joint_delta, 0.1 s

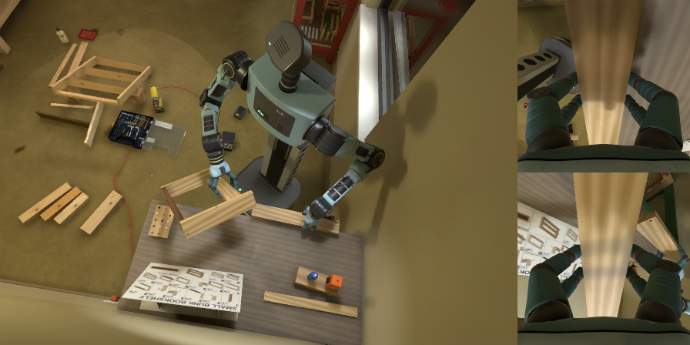R joints 12 24 -39 124 -141 71 66, 401 25 221, 30 64 -71, -95 29 -13, 56, tips 19 -33 130, 19 39 131, -19 37 131, -19 -35 131. L joints -54 30 21 131 35 -81 -143, 197 371 70, -1 0 -100, 85 53 -1, 56, tips 19 35 130, 19 -37 131, -19 -37 131, -19 36 131. Torso joints 832. Base. Camera 698 364 1441, -34 -22 -91, -68 73 8

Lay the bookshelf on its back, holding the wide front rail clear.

R497504495510482497500485t499542481i500435459m500437459r500561459 L497499503501503502498485t500456482i500562457m500562458r500439459 B500500501
